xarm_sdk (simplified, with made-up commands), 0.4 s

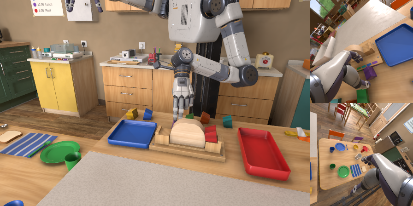R 625 7 458, 0 0 -100, 100 0 0, 96, tips 15 -12 123, 21 106 124, 4 106 125, -13 107 122, -28 104 102. L 406 342 79, 1 0 -100, -58 -81 0, 74, tips 15 -2 125, 24 -91 126, 6 -92 125, -10 -40 66, -21 -39 60. Base. Camera 846 866 400, -50 -78 -38, -84 54 0
right.set_servo_cartesian([625.0, 7.0, 458.0, -179.9, 0.0, 90.0])
right.set_gripper_position(850)
right.move_thumb(14.9, -12.0, 123.1)
right.move_index(21.1, 105.6, 124.2)
right.move_middle(3.9, 106.3, 125.3)
right.move_ring(-12.6, 106.7, 121.6)
right.move_little(-28.2, 104.3, 102.2)
left.set_servo_cartesian([406.3, 341.9, 79.1, -179.9, -0.3, -35.5])
left.set_gripper_position(654)
left.move_thumb(15.3, -2.3, 124.7)
left.move_index(24.0, -91.0, 125.7)
left.move_middle(6.5, -91.5, 125.5)
left.move_ring(-9.7, -40.3, 66.0)
left.move_little(-21.0, -38.9, 59.7)
base.move(0.0, 0.0, 0.0)

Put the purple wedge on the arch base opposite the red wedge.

right.set_servo_cartesian([624.9, 7.0, 458.0, -179.9, 0.0, 90.0])
left.set_servo_cartesian([406.2, 342.2, 37.6, -179.9, -0.3, -35.5])
left.set_gripper_position(518)
left.move_thumb(15.4, -9.9, 124.3)
left.move_index(24.0, -82.4, 125.7)
left.move_middle(6.4, -84.4, 125.5)
left.move_ring(-9.7, -40.4, 66.0)
left.move_little(-21.2, -39.3, 59.3)
